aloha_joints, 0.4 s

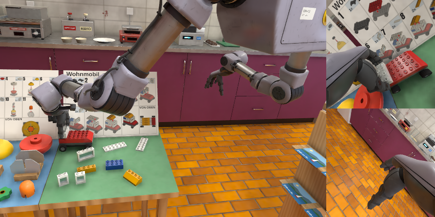R joints 1 9 101 8 -65 2, 491 -317 148, 0 0 -100, 100 0 0, 96, tips 15 -12 123, 26 105 124, 5 106 125, -16 106 122, -40 102 103. L joints 13 29 66 53 -53 -43, 509 470 73, 0 0 -100, -93 37 0, 57, tips 15 -9 124, 24 -81 125, 5 -81 125, -12 -42 56, -28 -40 51. Torso joints 563. Base. Camera -393 585 597, 76 -49 -43, -52 -85 7
[0.233, 0.513, 1.155, 0.926, -0.923, -0.750, 0.60, 0.015, -0.009, 0.124, 0.024, -0.081, 0.125, 0.005, -0.081, 0.125, -0.012, -0.042, 0.056, -0.028, -0.040, 0.051, 0.019, 0.149, 1.769, 0.133, -1.139, 0.032, 1.00, 0.015, -0.012, 0.123, 0.026, 0.105, 0.124, 0.005, 0.106, 0.125, -0.016, 0.106, 0.122, -0.040, 0.102, 0.103, 0.563, 0.000, 0.000, 0.000]

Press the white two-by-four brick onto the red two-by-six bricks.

[0.225, 0.515, 1.162, 0.928, -0.921, -0.748, 0.44, 0.019, -0.050, 0.115, 0.022, -0.060, 0.122, 0.005, -0.060, 0.119, -0.012, -0.042, 0.056, -0.027, -0.040, 0.051, 0.018, 0.150, 1.769, 0.133, -1.140, 0.032, 1.00, 0.015, -0.012, 0.123, 0.026, 0.105, 0.124, 0.005, 0.106, 0.125, -0.016, 0.106, 0.122, -0.040, 0.102, 0.103, 0.563, 0.000, 0.000, 0.000]
